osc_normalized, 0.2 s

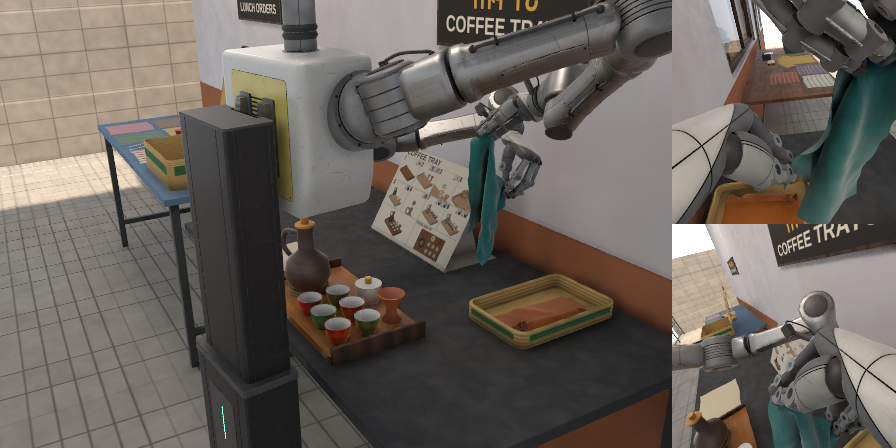R 481 -52 482, -46 60 -65, 78 63 2, 0, tips 18 46 135, 26 52 135, 6 51 136, -11 51 132. L 550 -70 333, -49 -6 -87, -9 100 -1, 0, tips 17 -43 136, 25 -53 135, 7 -52 136, -11 -51 131. Base. Camera -575 -1086 828, 50 79 -36, 83 -55 -4

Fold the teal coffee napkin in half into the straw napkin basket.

[0.032, -0.047, -0.031, -0.068, -0.057, 0.146, 1.00, 0.000, 0.000, 0.000, 0.000, 0.000, 0.000, 0.000, 0.000, 0.000, 0.000, 0.000, 0.000, 0.125, -0.022, 0.047, 0.010, -0.179, -0.036, 1.00, 0.000, 0.000, 0.000, 0.000, 0.000, 0.000, 0.000, 0.000, 0.000, 0.000, 0.000, 0.000, 0.000, 0.000, 0.000]
